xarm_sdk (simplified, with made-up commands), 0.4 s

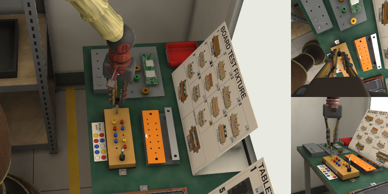R 520 -205 122, -1 1 -100, 64 -77 -1, 16. Camera -51 -949 1386, 41 44 -80, 79 -61 7
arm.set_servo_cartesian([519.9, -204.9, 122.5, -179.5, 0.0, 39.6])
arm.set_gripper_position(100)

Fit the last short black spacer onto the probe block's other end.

arm.set_servo_cartesian([520.0, -204.8, 103.4, -179.5, 0.0, 39.6])
arm.set_gripper_position(0)
